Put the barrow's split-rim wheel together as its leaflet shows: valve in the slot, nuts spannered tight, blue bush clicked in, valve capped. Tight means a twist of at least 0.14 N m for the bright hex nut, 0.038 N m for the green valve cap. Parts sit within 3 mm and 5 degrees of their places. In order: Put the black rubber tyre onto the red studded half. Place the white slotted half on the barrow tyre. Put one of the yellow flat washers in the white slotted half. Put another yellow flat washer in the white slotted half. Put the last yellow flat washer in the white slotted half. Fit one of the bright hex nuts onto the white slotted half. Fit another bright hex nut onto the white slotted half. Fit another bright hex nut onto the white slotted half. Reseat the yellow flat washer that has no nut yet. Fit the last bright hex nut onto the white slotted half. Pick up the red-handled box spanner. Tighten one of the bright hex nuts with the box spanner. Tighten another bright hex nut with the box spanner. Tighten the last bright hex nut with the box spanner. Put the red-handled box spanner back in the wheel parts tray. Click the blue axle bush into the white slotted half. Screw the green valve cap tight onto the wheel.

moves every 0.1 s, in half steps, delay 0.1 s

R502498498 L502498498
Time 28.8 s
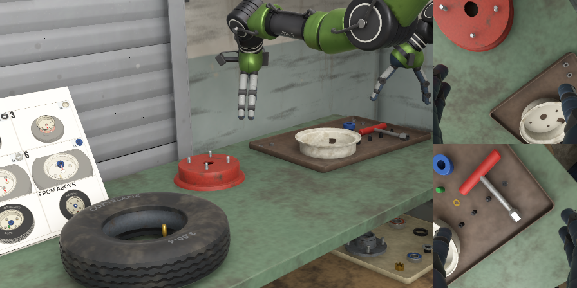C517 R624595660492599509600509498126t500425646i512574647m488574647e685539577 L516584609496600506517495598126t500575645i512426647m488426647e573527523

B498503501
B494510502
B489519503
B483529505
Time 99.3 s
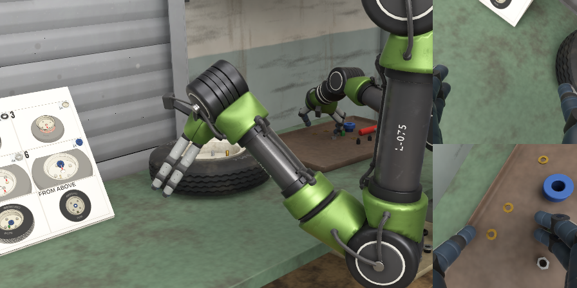C517 R573617678514576563593511465070t500456646i512543647m488543647e622590561 L479588511454581536536480591126t500575646i512426646m488426646e558603448

R506502460
R508502461
R511502463m500502500
R509502463
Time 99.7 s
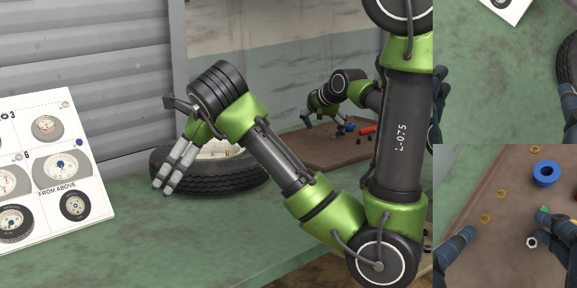C517 R573617671514576563593511465070t500456646i512543647m488543646e624593556 L479588511454581536536480591126t500575646i512426646m488426646e558603448

R499502465
R487502468
R479502470
R476502472
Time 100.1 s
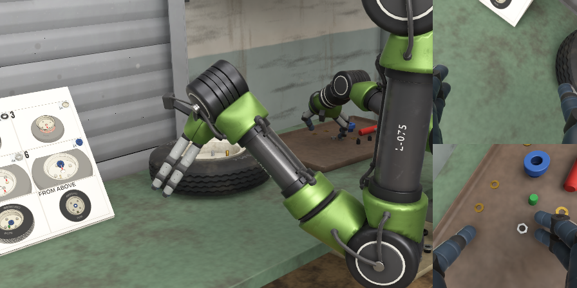C517 R573617666514576563593511465070t500456646i512543647m488543646e625595552 L479588511454581536536480591126t500575646i512426646m488426646e558603448

R483500479
R491496488m500500501
R499484494
R510472500504498499500
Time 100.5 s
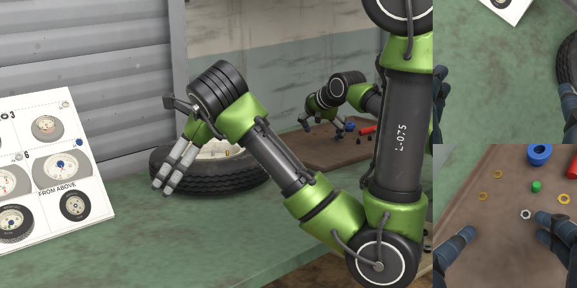C517 R570617663514576563593511465071t500456646i512543647m488544646e625596551 L479588511454581536536480591126t500575646i512426646m488426646e558603448

R538466506512492500500m500499500
R570470514518486498500
R600482520526480497500
R611492522528480496500m500499500
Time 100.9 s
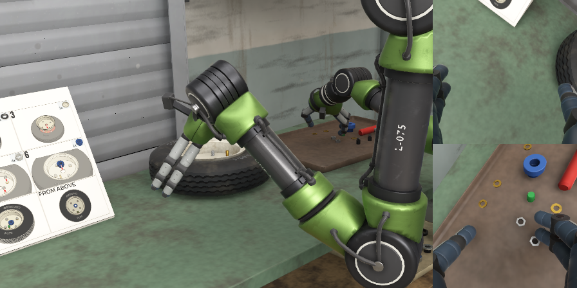C517 R574613663512573567594512469070t500456646i512543647m488544647e627597549 L479588511454581536536480591126t500575646i512426646m488426646e558603448

R587498517522486496500
hold
hold
hold
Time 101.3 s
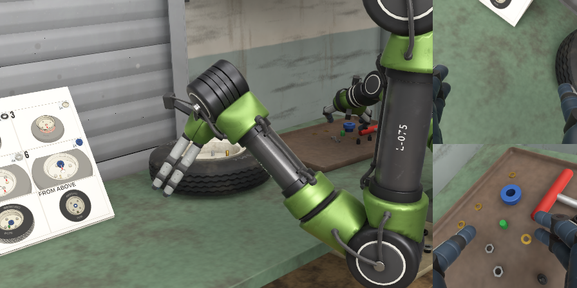C517 R588612667507565576597514479070t500456646i512543647m488543647e635599544 L479588511454581536536480591126t500575646i512426646m488426646e558603448

hold
hold
R484506503
R469516507
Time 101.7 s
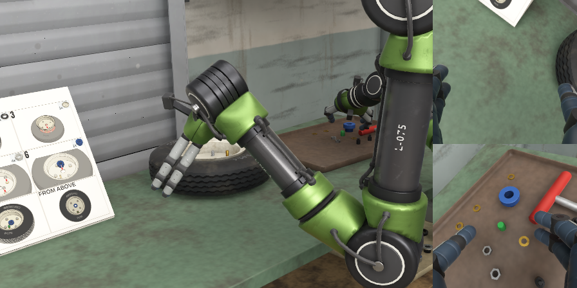C517 R589612667507564576597513479070t500456646i512543647m488543647e635600543 L479588511454581536536480591126t500575646i512426646m488426646e558603448

R465526507
R475530505
R488528502
R498520498
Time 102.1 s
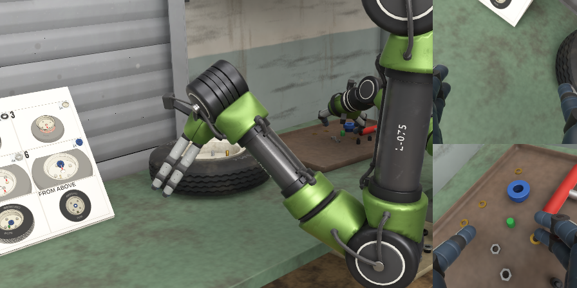C517 R584616668508564576597513479070t500456646i512543647m488543647e633599545 L479588511454581536536480591126t500575646i512426646m488426646e558603448

R505512487
R515506474
R519506465
R522504461m500501500
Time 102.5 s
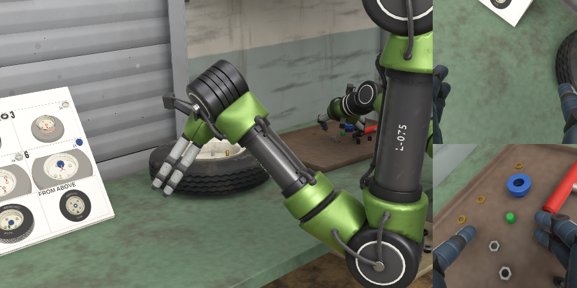C517 R584618667508564577597513479069t500456646i512543647m488542647e634599544 L479588511454581536536480591126t500575646i512426646m488426646e558603448

R524502460m500502500
R526502458m500503500
R526502460
R524502460m500504500
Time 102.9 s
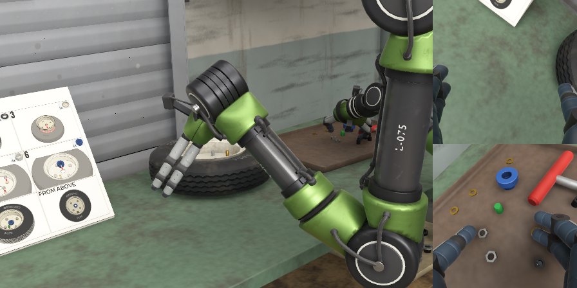C517 R588618661508564577597513480069t500456646i512543647m488541647e637601538 L479588511454581536536480591126t500575646i512426646m488426646e558603448

R524502460
R525502462m500504500
R519502472m500504500
R513498483m500504500
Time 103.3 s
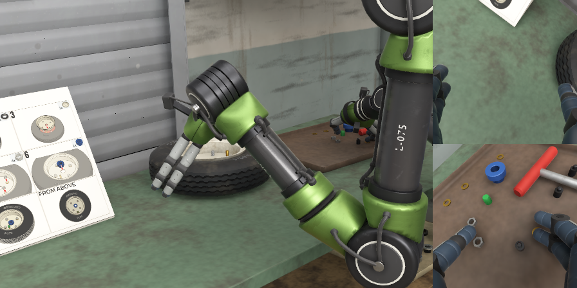C517 R591618655508564577597513480069t500456646i512543647m488542647e639602532 L479588511454581536536480591126t500575646i512426646m488426646e558603448

R506490491m500504500
R503478495
R502462498m500501500
R502448500m500498500
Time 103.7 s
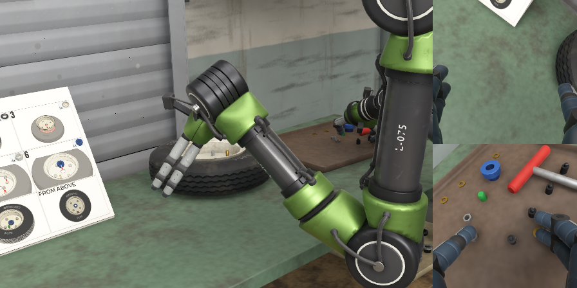C517 R592617653508564576597513479071t500456646i512543647m488545647e640602530 L479588511454581536536480591126t500575646i512426646m488426646e558603448

R502436500
R502432500
R502446498
hold
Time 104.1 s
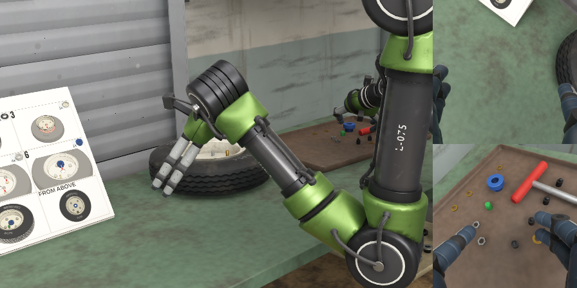C517 R593608653507564576597513479070t500456646i512543647m488544646e639602532 L479588511454581536536480591126t500575646i512426646m488426646e558603448

hold
hold
hold
hold
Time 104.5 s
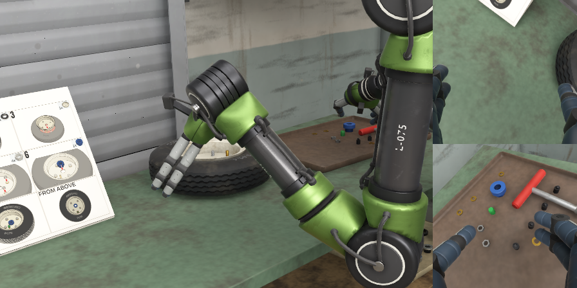C517 R592605653508564576597513479070t500456646i512543647m488544647e639602533 L479588511454581536536480591126t500575646i512426646m488426646e558603448

Rt500498500i500502500m500501500
Rt500491502i500509502m500508502
Rt500480502i500520502m500520502
Rt500477501i500526500m500525500
Rt500479499
Rt500486498i500514498m500514498
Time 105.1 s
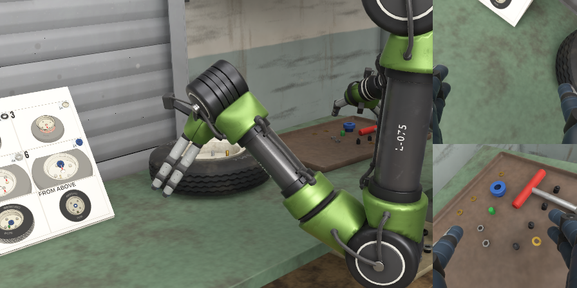C517 R592605653508564576597513479111t500436648i512564648m488564648e639602533 L479588511454581536536480591126t500575646i512426646m488426646e558603448

hold
hold
hold
R514514499470512514500t500508500i500492500m500491500
R526528499439524529500t500512500i500488500m500488500
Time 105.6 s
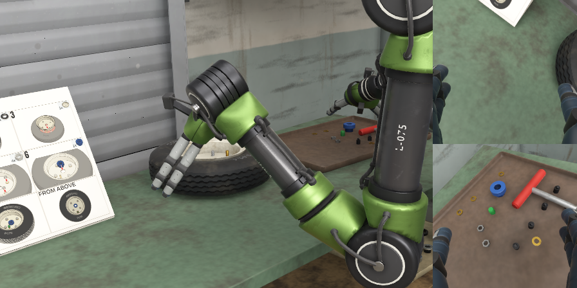C517 R592605653508564576597513479126t500425646i512574647m488574647e639602533 L479588511454581536536480591126t500575646i512426646m488426646e558603448

R536540499412538537500m500489500
R540546498401544537500t500510499i500490499m500490499
R542548497398550529500t500510499i500489499m500489499
R542544495403550522500t500511500i500489500m500489500
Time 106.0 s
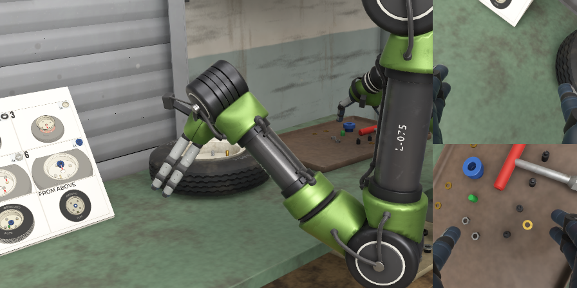C517 R597611652505589545589517458107t500437646i512561647m488561647e636599545 L479588511454581536536480591126t500575646i512426646m488426646e558603448

R532530495428538515500t500512500i500488500m500488500
Rt500512498i500487497m500487496
Rt500511495i500488494m500488494
Rt500512488i500487487m500487487
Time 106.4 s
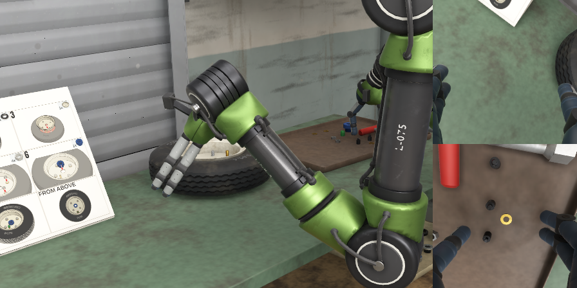C517 R602618651500600502576502435079t500451645i512547646m488547646e635594560 L479588512454581536536480591126t500575646i512426646m488426646e558603448

Rt500513486i500488487m500488487
Rt500512489i500489490m500489490
Rt500511494i500490495m500490495
R500498500500500500500t500510497i500491498m500491498
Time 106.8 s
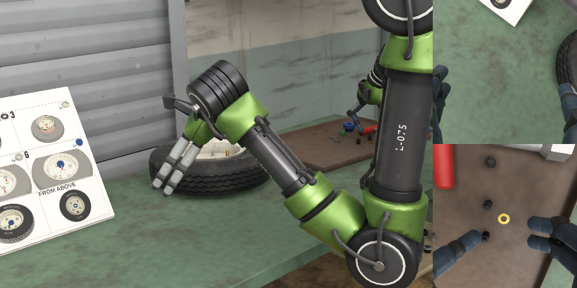C517 R602618651500600500575501434047t500467632i512531632m488530632e635593561 L479588511454581536536480591126t500575646i512426646m488426646e558603448

Rt500506499i500494500m500495500
Ri500498500m500498500
Rt500505498i500496499m500497499
Rt500502500i500498500m500498500
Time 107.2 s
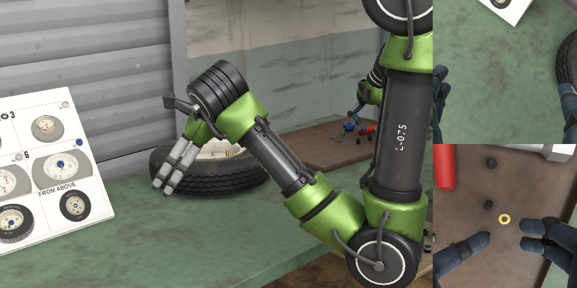C517 R602618651500600500575500434031t500475629i512523631m488523631e635593561 L479588511454581536536480591126t500575646i512426646m488426646e558603448

Rt500505498i500496499m500496499
Rt500500501i500499500m500499500
hold
Ri500501500
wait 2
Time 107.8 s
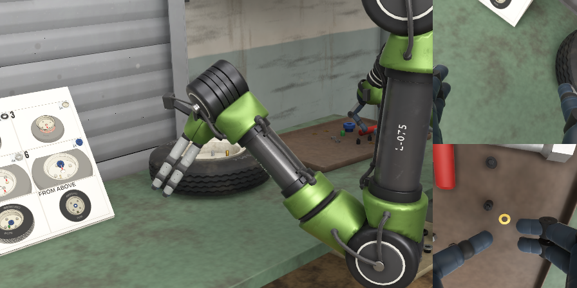C517 R602618651500600500575500434025t500478629i512521630m488521630e635593561 L479588511454581536536480591126t500575646i512426646m488426646e558603448

hold
R502500498
R504512499
R504528501
R505536503
R504536501
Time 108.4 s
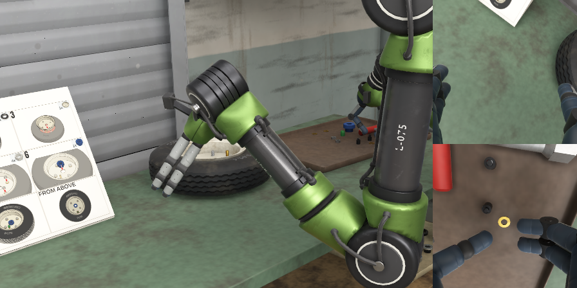C517 R603620651500600500575500434026t500478629i512521630m488521630e635593561 L479588511454581536536480591126t500575646i512426646m488426646e558603448

R502530500
R502522498
R500514498
hold
